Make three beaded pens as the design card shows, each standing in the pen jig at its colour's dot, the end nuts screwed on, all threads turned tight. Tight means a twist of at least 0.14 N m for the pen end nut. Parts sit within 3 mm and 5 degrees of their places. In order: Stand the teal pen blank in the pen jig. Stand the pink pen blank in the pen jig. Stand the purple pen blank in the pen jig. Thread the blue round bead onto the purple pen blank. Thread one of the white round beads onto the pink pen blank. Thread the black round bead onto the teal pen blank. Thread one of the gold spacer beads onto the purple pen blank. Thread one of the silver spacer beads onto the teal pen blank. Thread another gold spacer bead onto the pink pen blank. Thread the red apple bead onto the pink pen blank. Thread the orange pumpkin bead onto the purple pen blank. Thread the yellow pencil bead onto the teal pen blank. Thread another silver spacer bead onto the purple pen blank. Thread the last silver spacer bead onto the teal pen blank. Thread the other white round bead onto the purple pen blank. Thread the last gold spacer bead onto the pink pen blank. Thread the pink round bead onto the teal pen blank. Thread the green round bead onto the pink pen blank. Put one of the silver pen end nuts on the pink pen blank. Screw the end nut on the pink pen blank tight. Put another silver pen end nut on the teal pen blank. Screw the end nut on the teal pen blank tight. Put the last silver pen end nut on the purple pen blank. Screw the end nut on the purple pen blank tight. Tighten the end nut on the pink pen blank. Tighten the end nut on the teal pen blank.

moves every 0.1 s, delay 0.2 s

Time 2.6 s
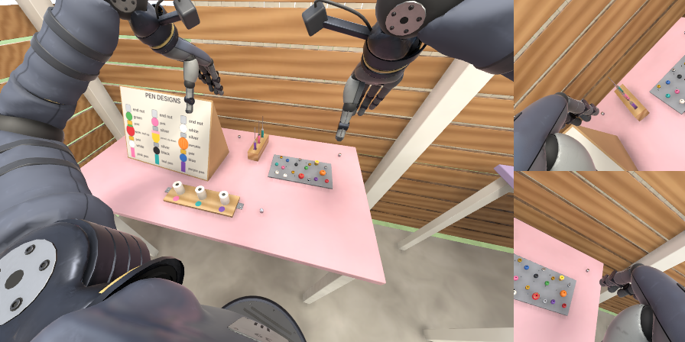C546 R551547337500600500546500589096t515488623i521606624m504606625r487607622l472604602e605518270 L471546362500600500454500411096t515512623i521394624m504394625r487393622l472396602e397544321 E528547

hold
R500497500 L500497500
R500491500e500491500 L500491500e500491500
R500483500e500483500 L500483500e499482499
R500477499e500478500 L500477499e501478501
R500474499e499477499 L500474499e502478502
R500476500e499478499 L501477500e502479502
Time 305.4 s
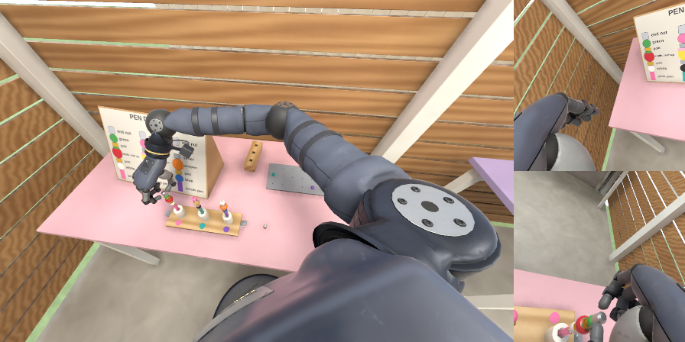C552 R432615322500600500444500417008t518530607i518564608m507543574r490540566l479539560e521566347 L375544267500600500556500417096t515512623i521394624m504394625r487393622l472396602e376542182 E466552

R497500502
R498499502
hold
hold
hold
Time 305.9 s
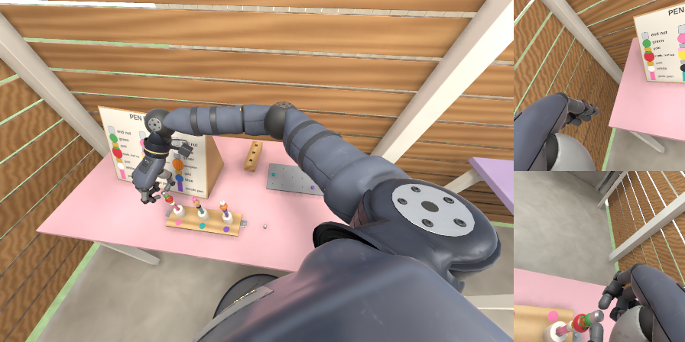C552 R431615322500600500444500417008t518530607i518564608m507543574r490540566l479539560e520566347 L375544267500600500556500417096t515512623i521394624m504394625r487393622l472396602e376542183 E466552

R501500500t500504500i500495500
hold
R501500500i500495500
R501500500500501500500t500503500i501495500
R501500500500507500500t500502498i501496498
R502500501500514500500t501509494i502490493m500500497r500500498l500500498
R502500501500522500500t502515490i503485489r500500497l501500497
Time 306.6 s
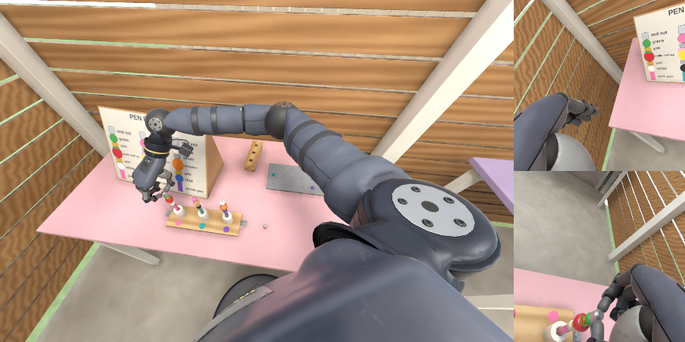C552 R431615323500600500443500418002t518534607i518558609m507543574r490540566l479539560e522566348 L375544267500600500556500417096t515512623i521394624m504394625r487393622l472396602e376542183 E466552

R502500501500527500500t502517490i503484490m500500497
R502500501500530500500t503519489i504483489m500500497r500500497l501501497
R502500501500530500500i504482489m500500497r500500497
R502500501500525500500t505519489m500500497l500500498e511489504
R502500501500519501500m500500497r500500497l500500498
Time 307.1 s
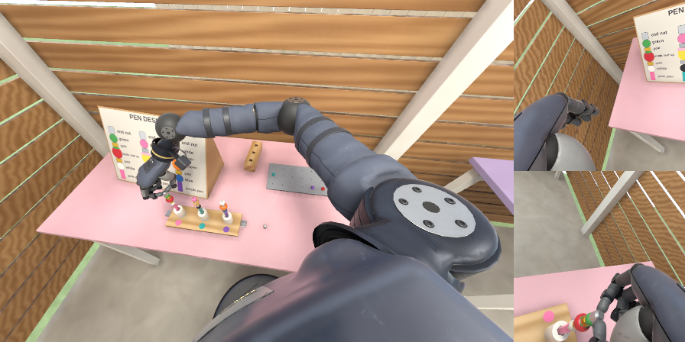C552 R432615323500600500415500447001t516535606i519557607m507543571r490540563l479539557e529564350 L375544267500600500556500417096t515512623i521394624m504394625r487393622l472396602e376542183 E466552

R502500501500511501500t507522486i505480486m500500497l500500498
Rt507524484i505478484m500500497r500501497l500501498
Rt507524483m500500497l500501498
Rl500501498
R501500500500501499500t508524483m500501498r499501499
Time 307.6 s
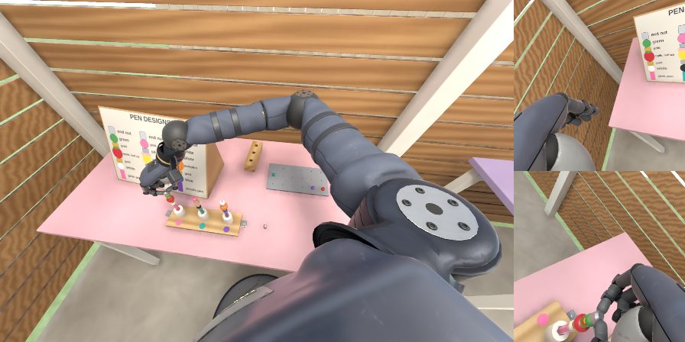C552 R433615324499600500404499473000t514535606i519557608m507544566r491540558l479540553e533561352 L375544267500600500556500417096t515512623i521394624m504394625r487393622l472396602e376542183 E466552

R501501500500506499500
R501501500500512500500
R502501500500519500500m500501499r500501499l500501499
R502501500500524500500
R502501500500522500500e498497500
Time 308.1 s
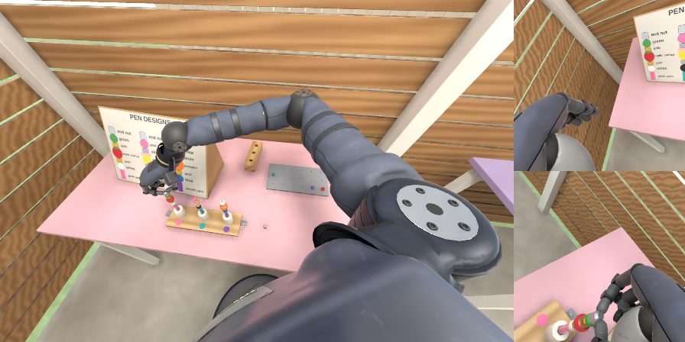C552 R433615323500600500402500481000t514535606i519557608m507545563r490541557l478541551e533560352 L375544267500600500556500417096t515512623i521394624m504394625r487393622l472396602e376542183 E466552

R501501500500517500500
R501500499500510500500
hold
hold
R501500499501505500500
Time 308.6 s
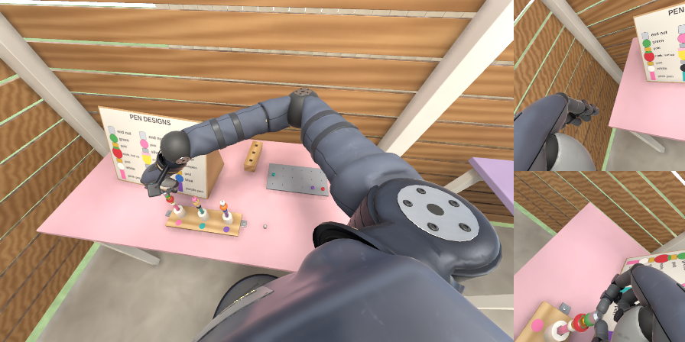C552 R433615324500600500401500514000t514536606i519556608m507545562r490542556l478542551e532560351 L375544267500600500556500417096t515512623i521394624m504394625r487393622l472396602e376542183 E466552

R501501499501510500500
R501500497500516500500t505519487i504480486r500501499
R502500495499520500500
R502500494500518500500
R501501494500513500500t506521485i505479484
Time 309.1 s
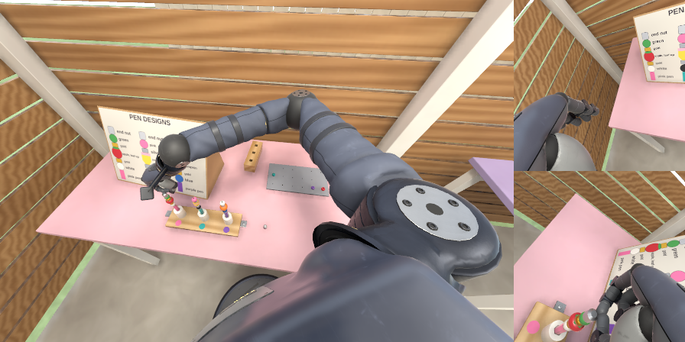C552 R433615324500600500405500532000t516542604i520551606m507545562r490542556l478542551e530561350 L375544267500600500556500417096t515512623i521394624m504394625r487393622l472396602e376542182 E466552

R501502494500507499500i505478483
hold
Rt506521484
R500502494
hold
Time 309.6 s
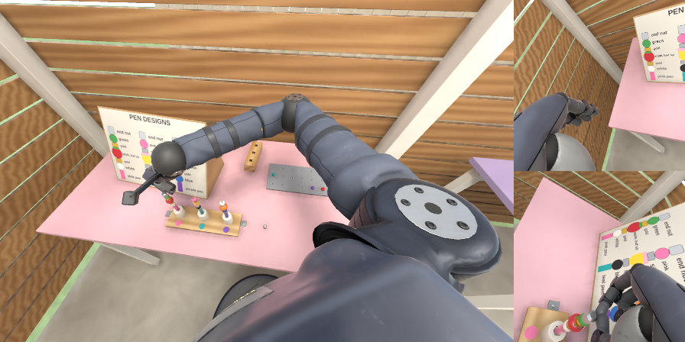C552 R433615324500600500412500548000t516543605i519551607m507545562r490543556l478542551e528562350 L375544267500600500556500417096t515512623i521394624m504394625r487393622l472396602e376542182 E466552

Ri505478482
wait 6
R500499499500500500500
hold
R500500498t506522483i505478481
hold
R500500500500500500500
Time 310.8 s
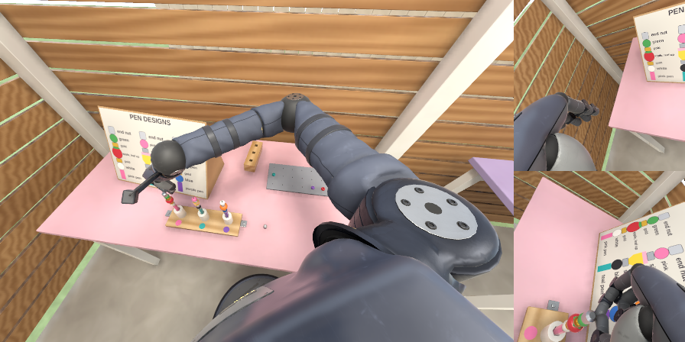C552 R433614325500600500412500548000t516542605i520551607m507545562r490543556l478542551e528562350 L375544267500600500556500417096t515512623i521394624m504394625r487393622l472396602e376542182 E466552

hold
Rt505519486i504482485
Rm500500501r500500501
Rt505519485i505482484l500499501
R500500498t505516486i505485486m500499502
R500502495500499500500t503506494i502495493m500500503r500499502l500500503
R500503493500493500500t502492500i500510499m500500505r500498506l501497504
R499502494500484500500t501485502i499516502m499499508r500498508l501498507
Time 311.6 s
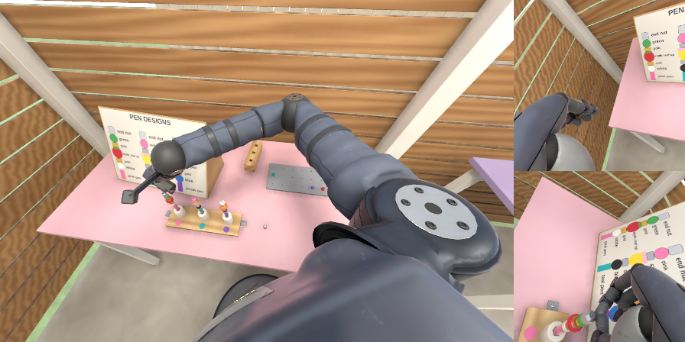C552 R433615325500600500412500548000t516542605i519551607m507545563r490543556l478541551e528562350 L375544267500600500556500417096t515512623i521394624m504394625r487393622l472396602e376542182 E466552

R498501494500474500500t501484503i499515503m499499505
R497500495500464500500i498513504m500500505r500500504e512490504
R497500499500460500500t500497501i499503501m500500503l500500502e509483504
R498499502499460500500t501501500i500499500
R499499503499462500500i500497500r500500501
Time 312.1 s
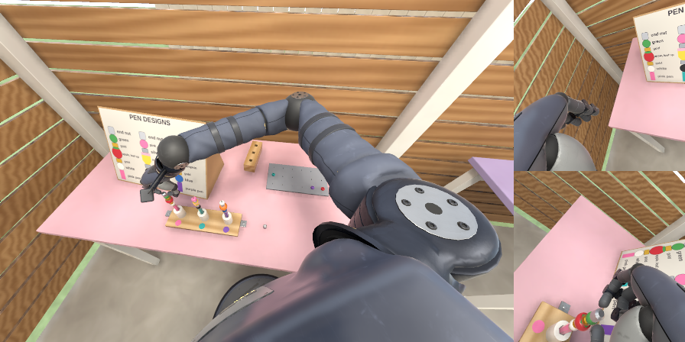C552 R433616323501600500400501507014t517527606i518568608m506544572r490541565l479539559e532559352 L375544267500600500556500417096t515512623i521394624m504394625r487393622l472396602e376542183 E466552

R499499501500462501500t500502500m500500501
R498499499500461501500
R498499499500461500500t500501500
R498500499500465500500i500499499
R498500499499472500500t501501500
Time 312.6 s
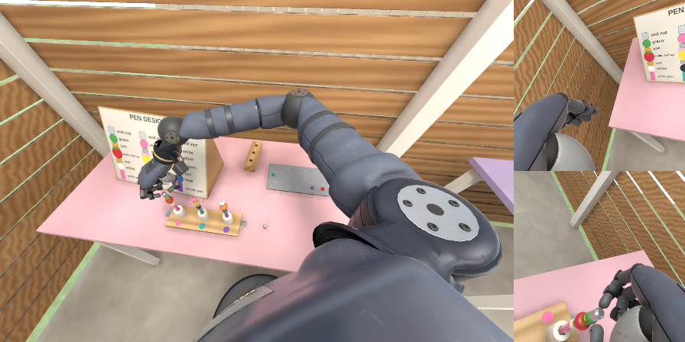C552 R432615323500600500416500446011t517529606i518565608m506544574r490541566l478539560e528561351 L375544267500600500556500417096t515512623i521394624m504394625r487393622l472396602e376542182 E466552

R499500499500484500500t500501500
Ri500499500
R501500500
hold
hold
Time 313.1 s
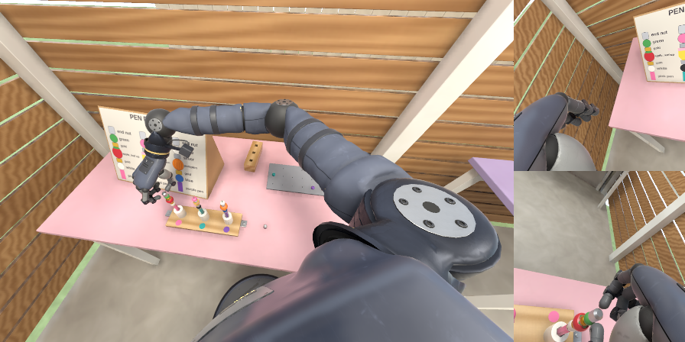C552 R431615322500600500445500417009t517530606i518564608m506544574r490541566l478539560e521564348 L375544267500600500556500417096t515512623i521394624m504394625r487393622l472396602e376542183 E466552

hold
Rt500504500i500495500
R501500499
Ri500495500
R501500499500501500500t500502500i501495500
R501500500500507500500t500499500i500497500
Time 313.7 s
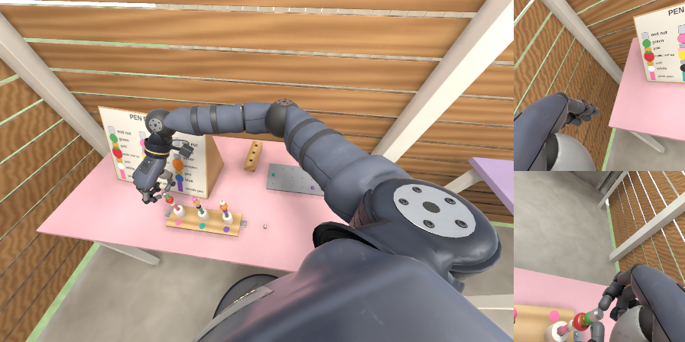C552 R432615322500600500444500417004t517533606i518560608m506544574r490541566l478539560e521564348 L375544267500600500556500417096t515512623i521394624m504394625r487393622l472396602e376542183 E466552

R501500501500514500500t501504497i501493496m500500498r500500499l500500499
R502500502500522500500t502511494i502490493m500500497r500500497l501500497e516493506
R502500502500528500500t502514492i503488491m500500497
R502499502500530501500t502515492i503488492m500500497r500500497
R502499501500530501500t503517490i503485490m500500497r500500497l501500497e516484506
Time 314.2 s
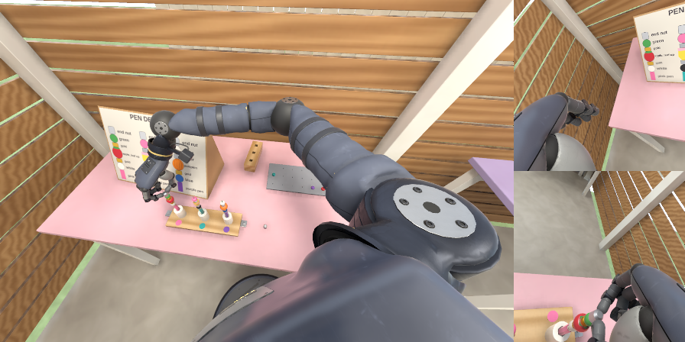C552 R432616323501600500425501433001t517534606i519557607m506544572r490541564l479539558e527562350 L375545267500600500556500417096t515512623i521394624m504394625r487393622l472396602e376542182 E466552

R502499501500525501500t505519489i504483489m500500497
R502499501500518500500t506520486i504481486m500500497r500500497
R502499501500510500500t507522485i504480485m500500497r500500497l500500498
R502499501500504500500t508524484i505477484m500500497l500500498
Rm500500497r499501497
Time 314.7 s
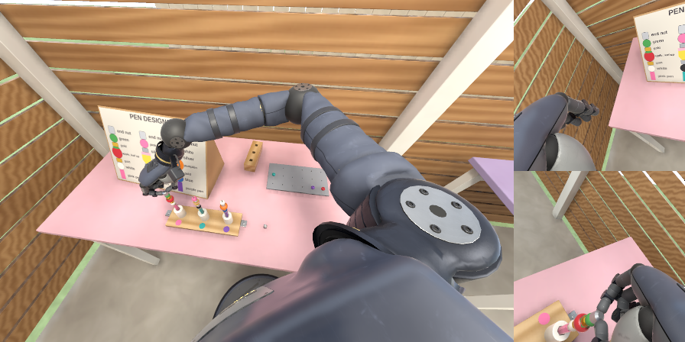C552 R433615323500600500404500471000t514535606i519557607m506544568r491540560l480539554e532556352 L375544267500600500556500417096t515512623i521394624m504394625r487393622l472396602e376542183 E466552

hold
R502500501500501500500t508524482i505477482m500501498l500501499
R502500501500507500500
R502501501501514500500
R503501501501521499500t509524482m500500499r500501499l500501499
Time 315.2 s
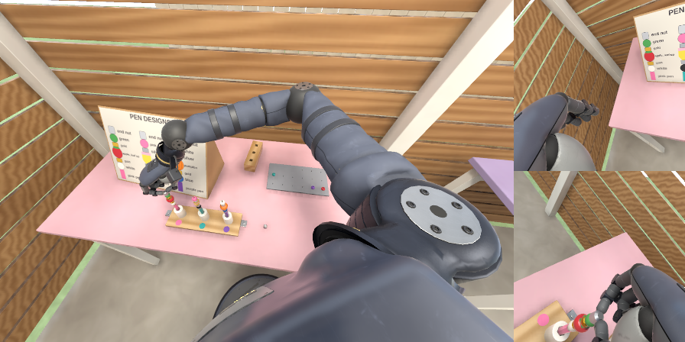C552 R433615323500600500404499473000t513536606i519557608m506544564r490541557l479539552e532556352 L375544267500600500556500417096t515512623i521394624m504394625r487393622l472396602e376542183 E466552

R503501501500526499500
R502500500500529500500
R504501497500529500500t506518488i505479485r500501499l500501500
R503501496501524500500
R502501495501518499500i505480486e490501498
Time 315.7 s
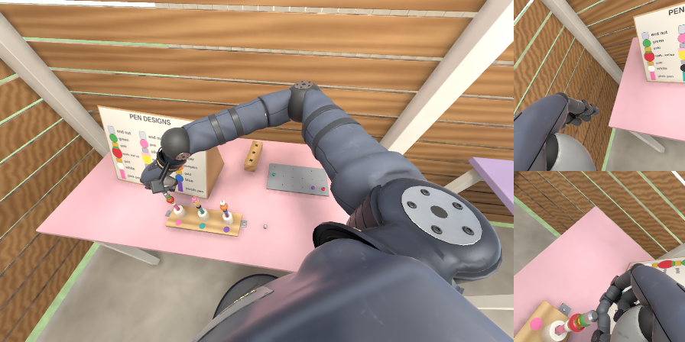C552 R433615324500600499402500517000t515543602i520552605m506545563r490542556l478541551e531556351 L375544267500600500556500417096t515512623i521394624m504394625r487393622l472396602e376542182 E466552

R502502495500510499500t506519487i505479485
Rt506520486i505479484
hold
Ri505478483
R500499499500500500500t507520485
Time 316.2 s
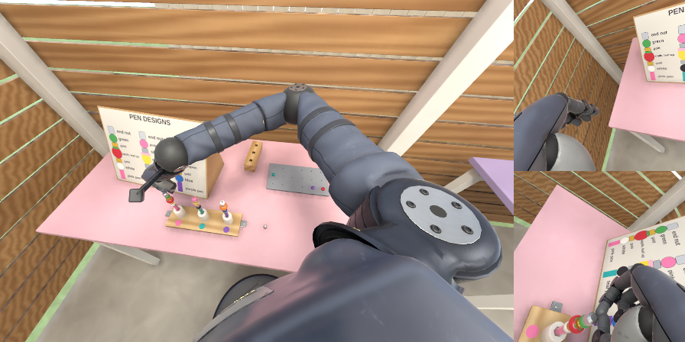C552 R433614324499600499408499539000t515543604i519551607m506545563r490543556l478542551e529557351 L375544267500600500556500417096t515512623i521394624m504394625r487393622l472396602e376542182 E466552

hold
Rt507522483i506478481
hold
R501500499500500500500
hold
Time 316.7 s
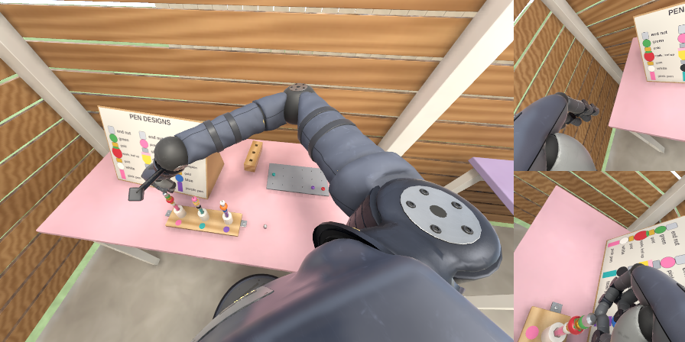C552 R433614325499600499408499540000t515543605i519550608m506545563r490543556l478542551e529557351 L375544267500600500556500417096t515512623i521394624m504394625r487393622l472396602e376542182 E466552

hold
R500500499t507521483
R500500500500500500500i506479481
Ri506480481
Rt506520482
Rt506519482i506481481
Ri506482481
R501500498t506516484i506484484m500500501
R501502495501499499500t503505493i502495492m500500502r500498502l500499501
R501503494501493499500t502490500i500512500m500499507r500498507l501498506
R501502494501483499500t501483502i499518503m500497508r500498506l501498507
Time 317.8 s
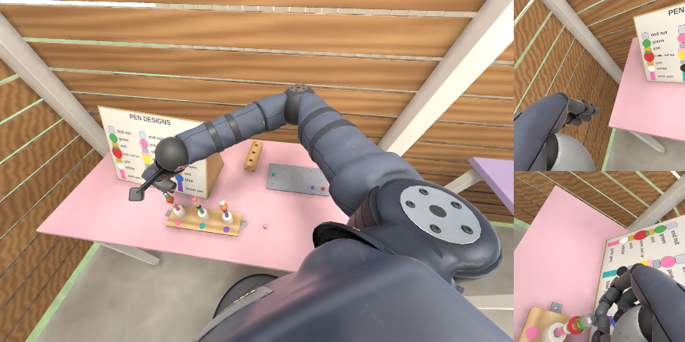C552 R433614325499600499408499540000t515542604i520550606m506545563r490543556l478542551e529557351 L375544267500600500556500417096t515512623i521394624m504394625r487393622l472396602e376542182 E466552

R500501494500473499500t502483504i499517505m500499509e506489502
R500501495500467499500t503485505i499509502r500500502l500499504e505484502
R499499500500464500500t502496502i500501500r500500502l500500502
R498500501500463501500t501501501r500500502
R498499501499464501500t500504500i500498500r500500502
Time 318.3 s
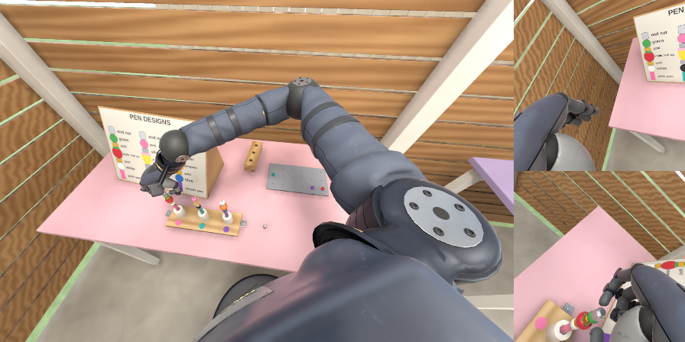C552 R433615323501600500400501492017t517524606i518568608m506543574r490540563l478539559e531552352 L375544267500600500556500417096t515512623i521394624m504394625r487393622l472396602e376542183 E466552

R498499500499465501500r500500502e493522497
R498499499500461500500t500503499i500498500e486535493
R499500499500455500500i499498500
R499501499500456500500t500501500
R498500499500464501500t500501501
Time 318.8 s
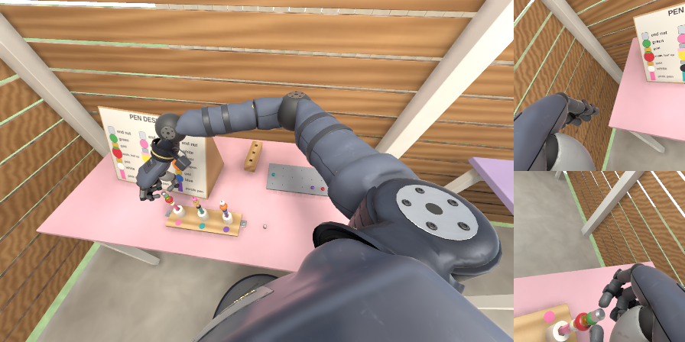C552 R432615323501600500424500435011t517528606i518566608m506543574r490540566l478539560e528561350 L375544267500600500556500417096t515512623i521394624m504394625r487393622l472396602e376542183 E466552

R499500498500476500500
R500499499500489500500
hold
hold
hold
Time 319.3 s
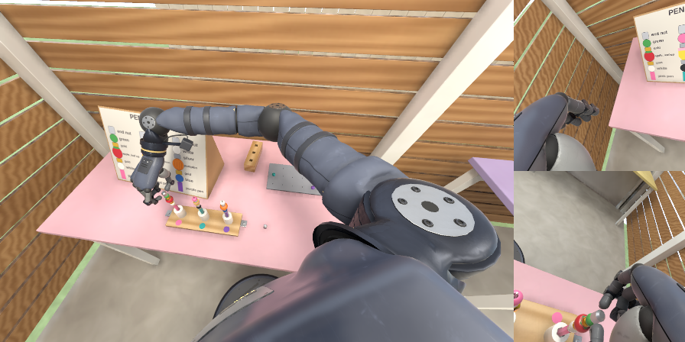C552 R432615322500600499461499408009t517530607i517565608m506543574r490540566l478539560e516566346 L375544267500600500556500417096t515512623i521394624m504394625r487393622l472396602e376542183 E466552

hold
R499500500t500503500i500496500
R499500500501500500500t500504500i500495500
R499500500
R500500500500501500500t500503500i501495500
R501500501500507500500i500495500
